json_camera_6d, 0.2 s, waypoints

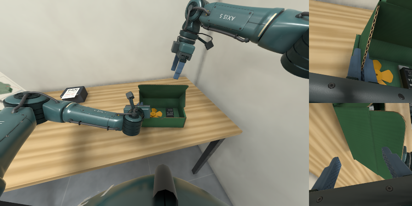R 92 -140 465, -22 74 63, -2 65 -76, 78. L -74 8 548, 1 -31 95, 100 0 -1, 2. Base. Head 4 40. Camera 473, 0 -76 -64
{"right": {"position": [0.092, -0.140, 0.465], "rotation": [0.974, 0.181, 0.134, -0.016, 0.646, -0.763], "gripper": 0.078}, "left": {"position": [-0.074, 0.008, 0.548], "rotation": [-0.007, -0.950, -0.313, 1.000, -0.004, -0.009], "gripper": 0.002}, "base": [0.000, 0.000, 0.000], "head": [0.069, 0.702]}

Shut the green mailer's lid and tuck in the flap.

{"right": {"position": [0.084, -0.122, 0.456], "rotation": [0.974, 0.186, 0.128, -0.023, 0.645, -0.764], "gripper": 0.078}, "left": {"position": [-0.075, 0.013, 0.554], "rotation": [0.003, -0.961, -0.278, 1.000, 0.004, -0.003], "gripper": 0.000}, "base": [0.000, 0.000, 0.000], "head": [0.069, 0.701]}
